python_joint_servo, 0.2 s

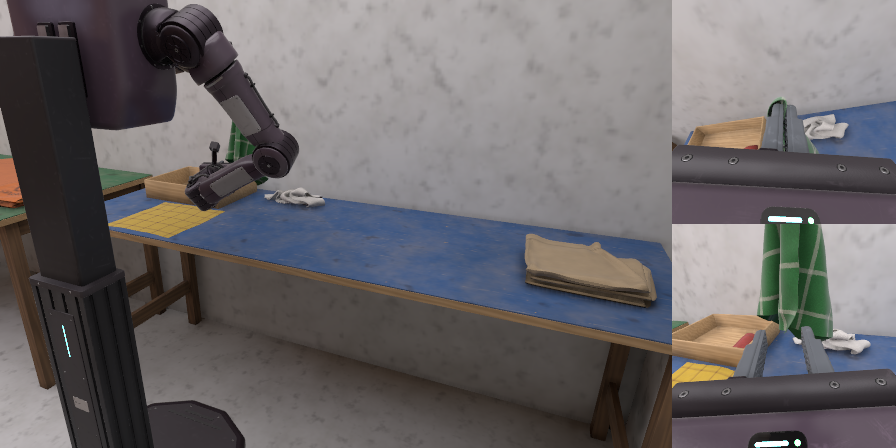R joints 27 25 -97 91 68 -15 33, 489 18 240, 95 33 0, 33 -95 0, 37. L joints 62 25 -66 112 -40 -90 89, 594 22 475, 94 9 -34, -3 -95 -32, 2. Torso joints 908. Base. Camera -724 -881 576, 86 37 -35, 39 -92 0
right.servo_j([0.477, 0.435, -1.700, 1.586, 1.186, -0.262, 0.569])
right.gripper.move(0.037)
left.servo_j([1.076, 0.442, -1.147, 1.946, -0.690, -1.564, 1.559])
left.gripper.move(0.002)
torso.move(0.908)
base.move(0.000, 0.000, 0.000)

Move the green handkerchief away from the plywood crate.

right.servo_j([0.486, 0.396, -1.694, 1.532, 1.194, -0.283, 0.584])
right.gripper.move(0.034)
left.servo_j([1.080, 0.444, -1.156, 1.945, -0.687, -1.561, 1.565])
left.gripper.move(0.004)
torso.move(0.909)
